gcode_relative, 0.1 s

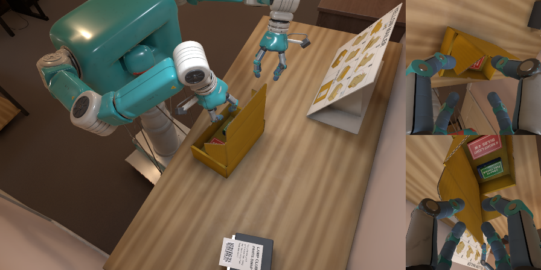R 559 -68 328, 7 29 -95, -45 86 23, 34, tips 0 -24 123, 23 0 123, 0 24 123, -24 0 123. L 558 156 277, 12 -45 -88, 94 -24 25, 62, tips 0 38 123, 37 0 123, 0 -38 123, -37 0 123. Base. Camera 890 -416 939, -43 34 -83, 75 66 -12

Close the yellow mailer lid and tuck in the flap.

T1 G91 G1 X11.9 Y13.8 Z-1.9 A-0.2 B-1.6 C6.0 S34.4
T2 G91 G1 X6.5 Y-0.6 Z-2.5 A-0.9 B-3.1 C-7.8 S62.1
